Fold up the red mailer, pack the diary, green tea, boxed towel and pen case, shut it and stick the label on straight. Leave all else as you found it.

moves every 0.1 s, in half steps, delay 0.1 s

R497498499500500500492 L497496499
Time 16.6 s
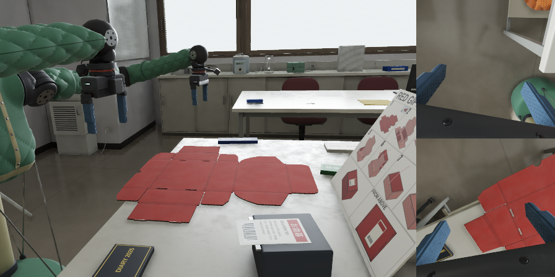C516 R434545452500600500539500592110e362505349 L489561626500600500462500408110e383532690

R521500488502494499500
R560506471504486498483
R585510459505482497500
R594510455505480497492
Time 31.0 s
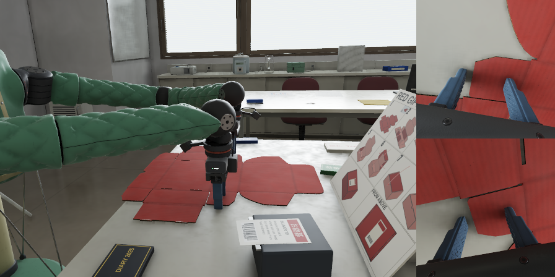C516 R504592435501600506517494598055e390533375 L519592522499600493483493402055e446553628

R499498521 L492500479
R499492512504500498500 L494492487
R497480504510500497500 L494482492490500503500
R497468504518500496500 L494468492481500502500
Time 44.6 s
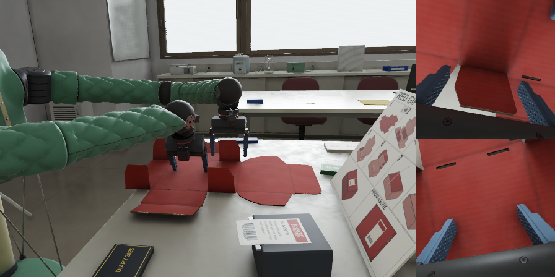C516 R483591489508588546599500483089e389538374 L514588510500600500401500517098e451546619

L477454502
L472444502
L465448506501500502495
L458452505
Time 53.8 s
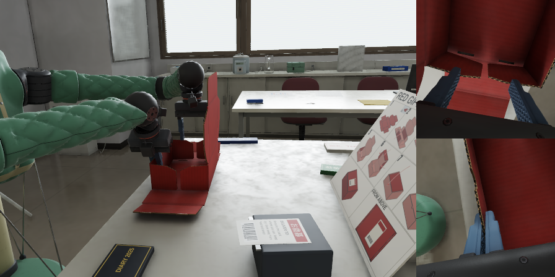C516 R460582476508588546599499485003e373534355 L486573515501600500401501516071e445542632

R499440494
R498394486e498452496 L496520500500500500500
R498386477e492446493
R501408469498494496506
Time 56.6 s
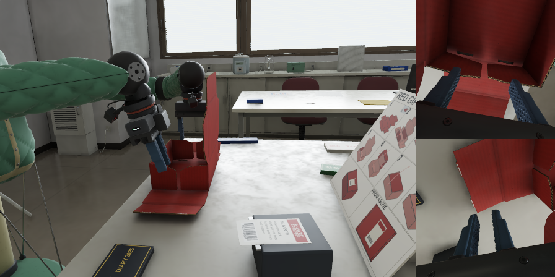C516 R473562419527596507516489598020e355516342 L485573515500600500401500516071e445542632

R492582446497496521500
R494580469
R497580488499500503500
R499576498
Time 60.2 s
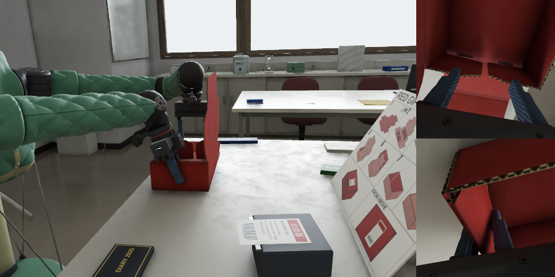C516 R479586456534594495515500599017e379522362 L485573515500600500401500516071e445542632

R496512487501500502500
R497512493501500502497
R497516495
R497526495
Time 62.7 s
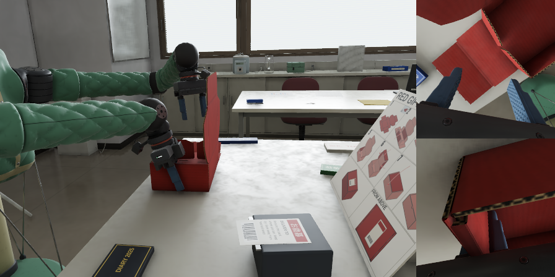C516 R479591454533594495514500599009e378524361 L487558530511598484417501444067e434537651

L508492525485438496500
L511490528483438497500e477496526
L509490527484438494497e477494526
L509490529484436494500
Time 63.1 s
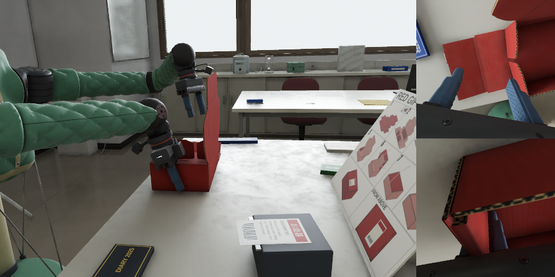C516 R479591454532594495514500599009e378524361 L489557536522596481449494414063e428537657

L508490525485442496500
L506494517490464498500
hold
hold
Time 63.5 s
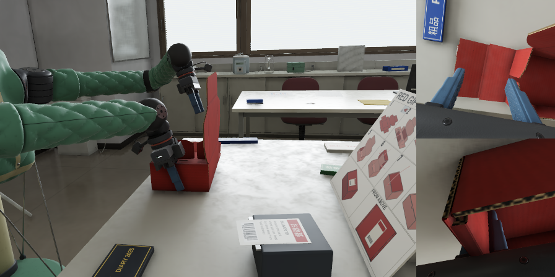C516 R479591454532594495514500599009e378524361 L491555541532593482485486402060e424536662

L497498499500500500500
L497498499
L497502504501500502460
L502530532506502513460
L506564564511502523460
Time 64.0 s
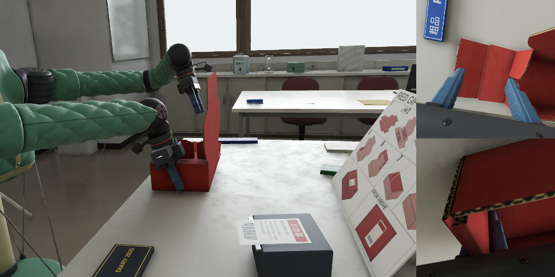C516 R479591454532594495514500599009e378524361 L491555541532593482486486402060e423536662

L509582578514504529500
L508582572513504527461
L505580551510502520500
L501580530
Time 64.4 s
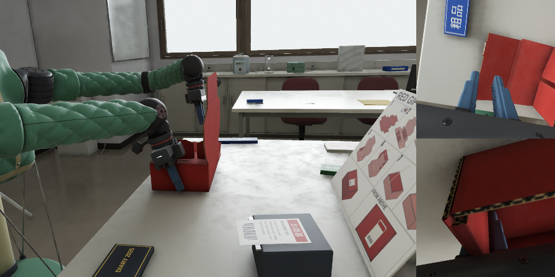C516 R479591454532594495514500599009e378524361 L493571555514598489485491401017e419538666

L499580512e495516503
L498574501e501512497
L496544482
L492510466499500498500
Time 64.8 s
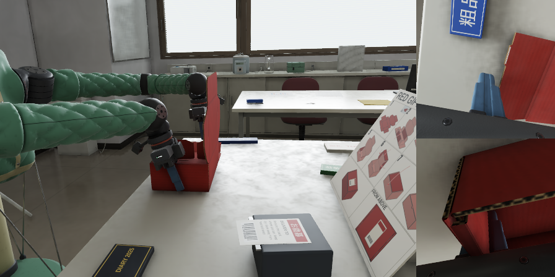C516 R479591454532594495514500599009e378524361 L493588559509599491486493401000e417540668

L494462459489498490500
L494426459479496479500
L489402450473496471500
L487400435473494471500
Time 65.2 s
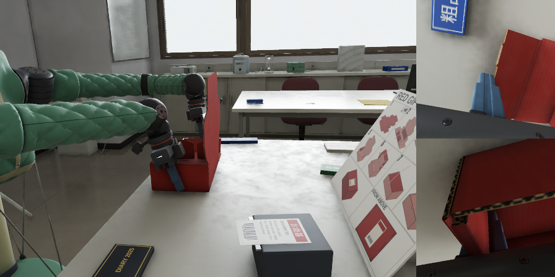C516 R479591454532594495514500599009e378524361 L493583553517597484486486402000e417540668

L487408422473496482500
L487422413478498495530
L487442417480500501500
L489462430483500502540e535504463
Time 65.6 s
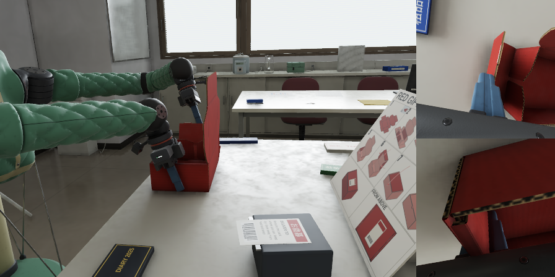C516 R479591454532595495514500599009e378524361 L490565537530590468487471405000e420539666

L489482436486500502539
L488494439486500502540
L490506447489502501525
L492514460494502501530
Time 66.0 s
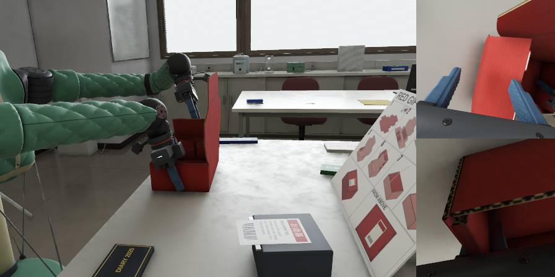C516 R479591454532595495514500599009e378524361 L489560525529587460487462408070e426540659

L493522468
L494526474498500501500
L494528474
L493532468500500500485
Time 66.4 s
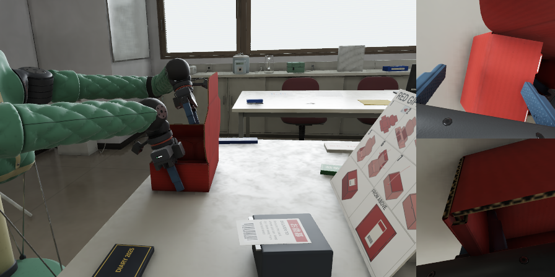C516 R479591454532595495514500599009e378524361 L487564516528585456487458410110e428543656

L493538461
L491542458502500499469
L491536462510500497500
L493528472521500497488e537504451
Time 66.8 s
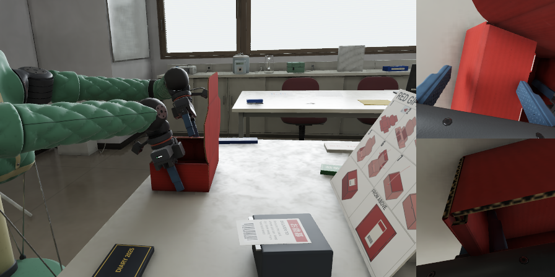C516 R479591454532595495514500599009e378524361 L487571510528585455487457411096e432548651

L497524484527500496500e536498454
L498530496529500495485e530502457
L500538504529500495500
L497542504527502496490
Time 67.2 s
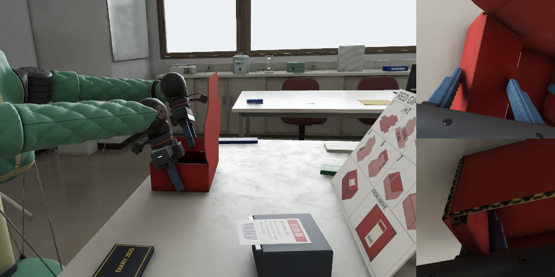C516 R478591453532595495515501599009e378524361 L486578507531591471487474404060e438547643

L500536509525500497490
L501530511521500499476
L502516517519500498500
L499510512513502498490
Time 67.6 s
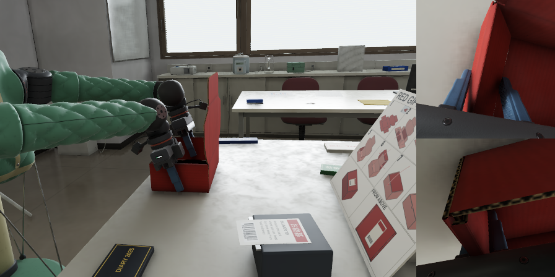C516 R478591453532595494515501599009e378524361 L486585510533594489486494401031e442548637

L500512513506500499490
L499512516503500501490
L499510512500500500491
L499506507500500500494
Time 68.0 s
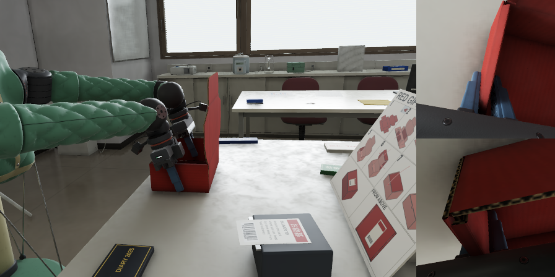C516 R478591453532595495515501599009e378524361 L487586512534594495486500401014e442547637

hold
L499506503
L499514503
L499524503
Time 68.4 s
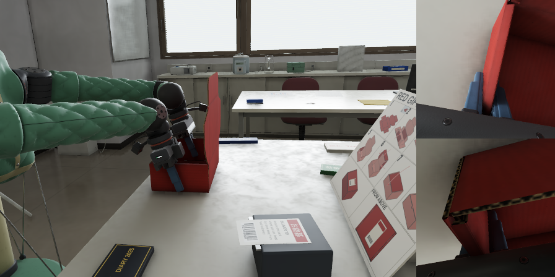C516 R478591453532595495515501599009e379524361 L487587512534594495485500401009e441547638

L497534504
L498538505
L499538503
L499542503
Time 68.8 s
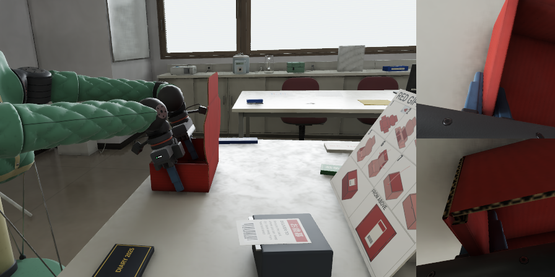C516 R478591453532595495515501599009e379524362 L487589513535594495485500401009e441549638

hold
L502536504
L502534504
hold
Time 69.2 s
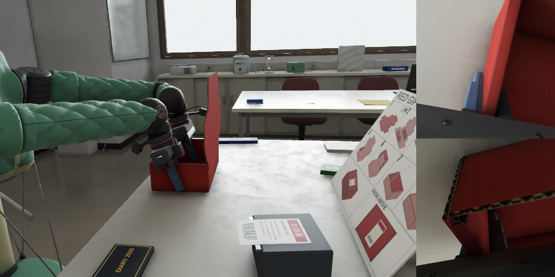C516 R478591453532595495515501599009e379524362 L486590513533594495486500401010e441549638

hold
R501506502 L504520503
R501504502500500496521 L504508503501500497521
L504506503
hold
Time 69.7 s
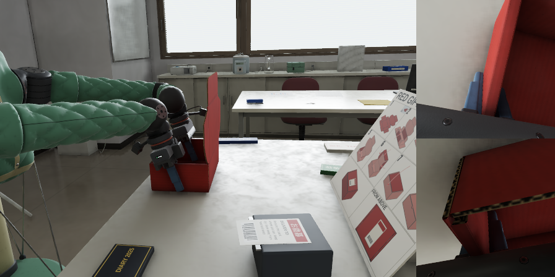C516 R478591453532595495515501599010e379524362 L486591513533594495486500401009e441550638

hold
R499496498500500496505 L501498502498500496505
R497450499 L501452502e505480496
R497400499501500497504 L501396502499500498505e510462493
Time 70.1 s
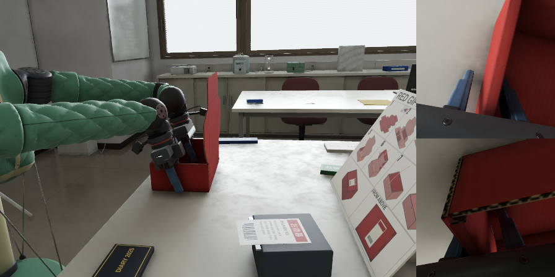C516 R479590454532594495514500599035e379524361 L486590513533594495486500401035e441549638

R496372495 L499358503e514446491
R491384482500504500515 L496352506496504500516
R487420455504520503500 L501362515484516508500
R486450425507540505519e474478477 L508366525469528515515
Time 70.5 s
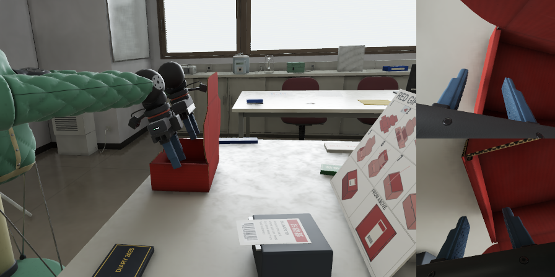C516 R478570452533594495515500599054e376514360 L487567514533594494485499401057e442539638

R480476399511556508500 L511372532462534518500
R475482383512562507518 L510374535461534521520
R472488372513566509500 L515384531459538522500
R471492370514566511512 L524400526456540523503
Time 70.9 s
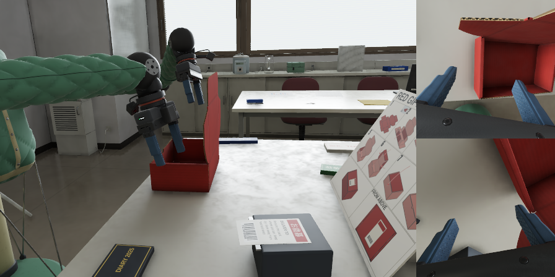C516 R475562433526596491549495587092e367510352 L489540520517592466465473410092e436534648

R471498374514566511500 L541432520457538521500
R469508380511566510500 L557464517462534518500
R466516379511566510500e453516467 L574506507465534519500e523538465
R465524381511564510500e454520469 L579534498467532518500
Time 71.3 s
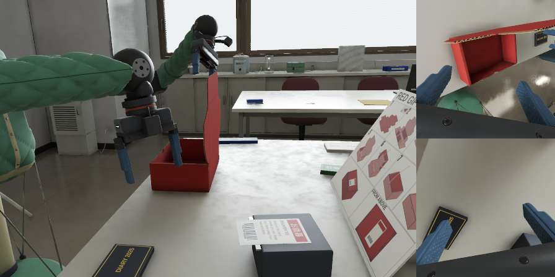C516 R469562407514599491584493554104e355513343 L497524525491579439450443434095e435537649

R463532382513564509500e455524471 L551532495478520510500
R462540385513566509500 L519514498
R465542399511560510500
R471546421511550508500
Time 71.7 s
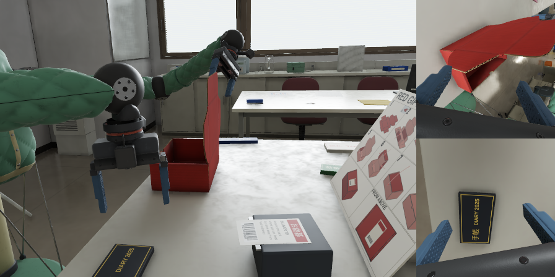C516 R462569383504600496599496509104e343516335 L509530525475566430447430453095e438542644

R483564451506530504500
R491578471
R497554488
R498520496
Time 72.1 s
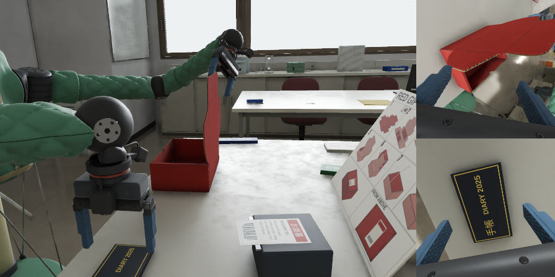C516 R458580371500600501599500485104e337523332 L508529525475567430447430452095e438542644

hold
hold
hold
hold
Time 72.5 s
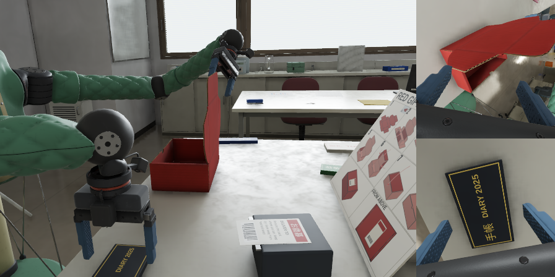C516 R458584371500600500599500485104e337524332 L508530525475567430447430452095e438542644

R496514502500502500500
R495528503
R495536503 L497496499
R496532500500500500462
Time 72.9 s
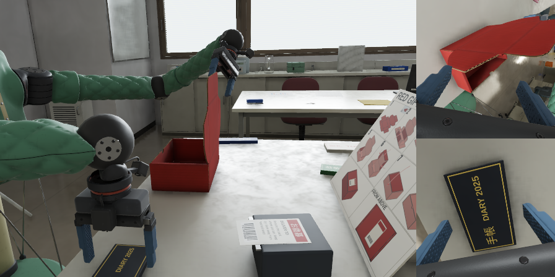C516 R458588371500600500599500484104e337526332 L508530525475567430447430452095e438542644

R496520500
hold
hold
hold
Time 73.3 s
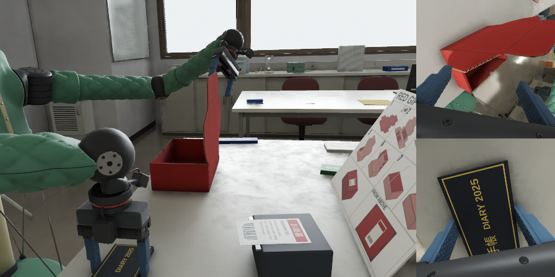C516 R457592371500600500599500484079e337528332 L508530525475567430447430452095e438542644

hold
R500456513e517480507 Le507506488
R499420531
R503412565
R501438595
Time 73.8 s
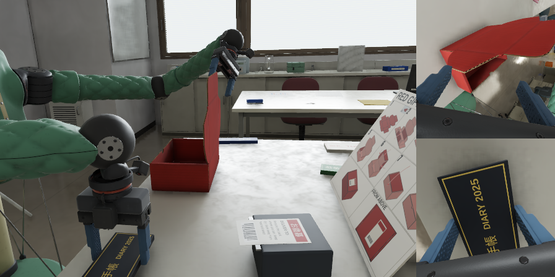C516 R458587373500600500599500484079e338523332 L509530525475567430447430452095e438542644

R505450617
R506456628500500500500e570482540
R506458632e572482543
R505458635e574478549
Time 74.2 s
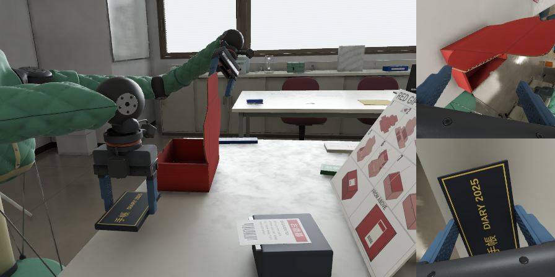C516 R459573397500600500599500484079e347518337 L509530525475567430447430452095e438542644

R508460636
R510460637
R516468634
R522476638500498500500
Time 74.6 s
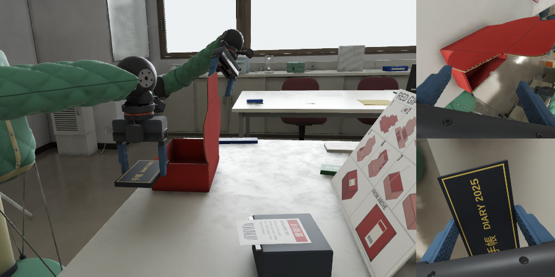C516 R461566422500600499599500484079e361513347 L508530525475567430447430452095e438542644

R532486636
R537492633e592494594
R546502633
R551508629
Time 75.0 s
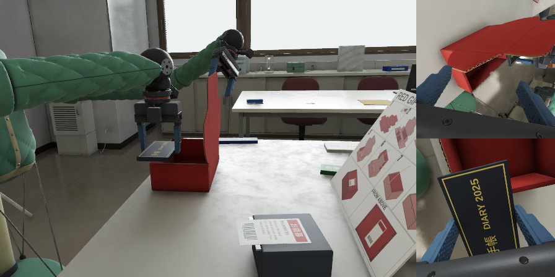C516 R468563454499600499599501485079e379511364 L509530525475567430447430452095e438542644

R555514624
R554514616
R534510575
hold
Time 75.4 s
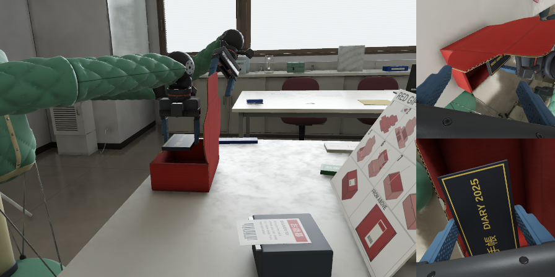C516 R479566481499600499599501485079e396512386 L509530525475567430447430452095e438542644

L496494495500500500500
R497494495
R497502499
R498536501
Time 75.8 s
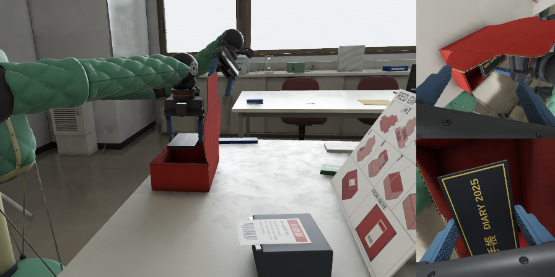C516 R481566484500600500599500485079e398512388 L508529525475567430447430452095e438542644

R497572499
R496590497502498499500
R496588497
R496570497
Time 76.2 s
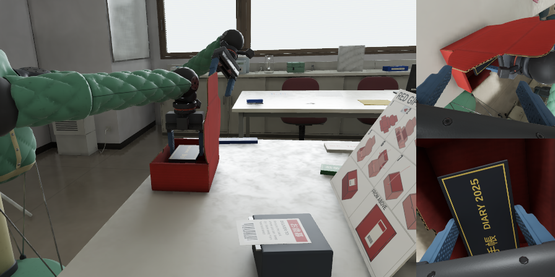C516 R481579484500600500599500486079e398519388 L509530525475567430447430452095e438542644

R497552499e508530512
R497526499e508518512
hold
hold
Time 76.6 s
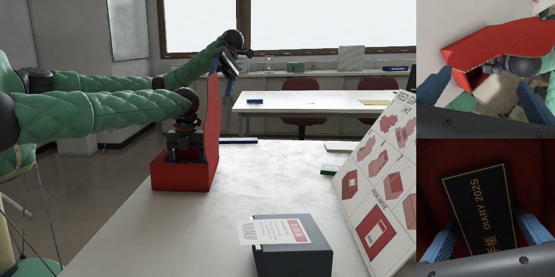C516 R481591484500600500599500486079e398524388 L509530525475567430447430452095e438542644

hold
R498496501499500498512
hold
hold
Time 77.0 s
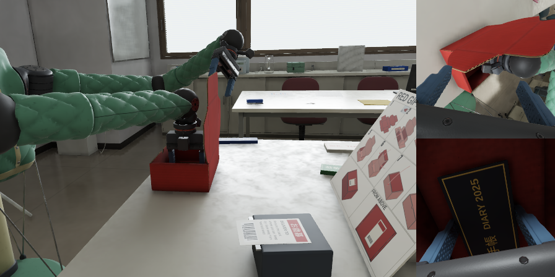C516 R481591484500600500599500486079e398525388 L508530525475567430447430452095e438541644

R497496499
R497488499
R499442498
R496396497
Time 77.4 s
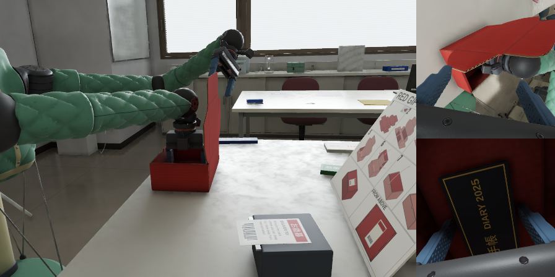C516 R481591484501600500599499486091e398524388 L509530525475567430447430452095e438541644

R492380493
R485396483503502501500
R473422458510512506500
R458444431517522512500
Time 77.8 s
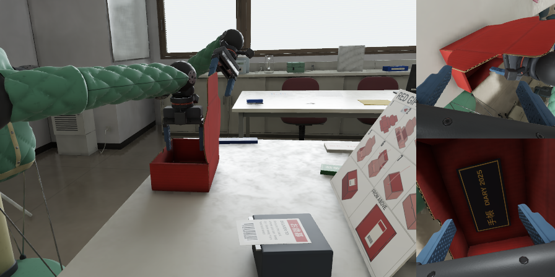C516 R480570483501600500599499486091e397514386 L508529525475567430447430452095e438541644

R442460412521528516500
R435462401524530517503
R429462394524530517500e420524403
R433462397524530517500e421520414
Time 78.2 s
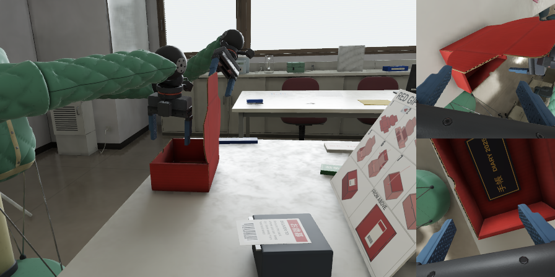C516 R469560466492599515594512468091e384515368 L509530525475567430447430452095e438541644

R440456393527536518500e415522416
R456454399528538522500
R485448409531540523500
R517448430531540523500
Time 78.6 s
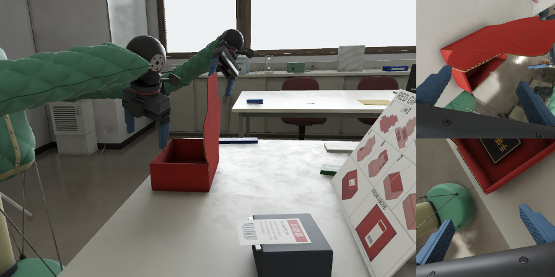C516 R458551445487593535582530451094e365518349 L508529525475567430447430452095e438541644

R559446456528538522500
R591444476527538520500
R610448498527534518500
R619450507523532516500e577500567
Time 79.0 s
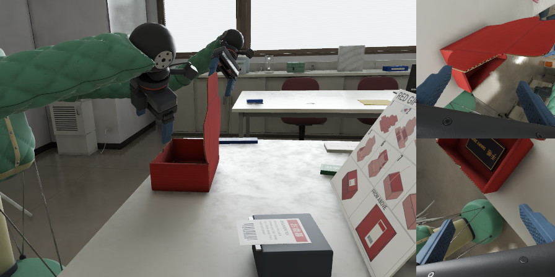C516 R469540434486580558559554440094e364521348 L509530525475567430447430452095e438541644

R626450513523532516500e588494582
R617452513522530514500e578496580
R575470508515520508500
R526486503
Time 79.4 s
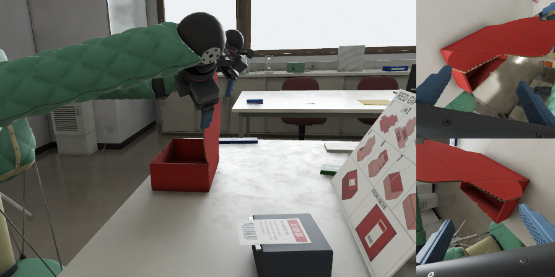C516 R494531436491568573538570440094e378519361 L509530525475567430447430452095e438542644

R499498498
hold
hold
hold
